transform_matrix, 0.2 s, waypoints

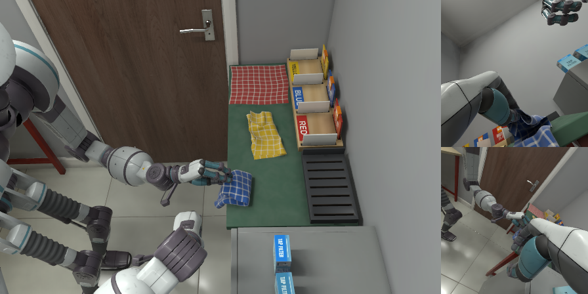R 613 -240 191, 1 0 -100, 0 100 0, 36, tips 21 30 153, 30 86 154, 6 86 155. L 695 48 73, 95 -8 -30, -30 3 -95, 0, tips 17 -45 154, 26 -61 154, 6 -60 154. Base. Camera 781 -648 1125, -8 62 -78, 100 3 -8
right matrix: -1.000 0.002 0.005 0.613 0.002 1.000 0.000 -0.240 -0.005 0.000 -1.000 0.191; gripper: 0.036; thumb: 0.021 0.030 0.153; index: 0.030 0.086 0.154; middle: 0.006 0.086 0.155
left matrix: -0.084 -0.298 0.951 0.695 -0.996 0.026 -0.080 0.048 -0.001 -0.954 -0.300 0.073; gripper: 0.000; thumb: 0.017 -0.045 0.154; index: 0.026 -0.061 0.154; middle: 0.006 -0.060 0.154
base: 0.000 0.000 0.000

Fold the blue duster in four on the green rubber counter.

left matrix: -0.093 -0.286 0.954 0.692 -0.996 0.027 -0.089 0.047 -0.001 -0.958 -0.288 0.070; thumb: 0.024 -0.074 0.143; index: 0.029 -0.045 0.147; middle: 0.007 -0.053 0.150
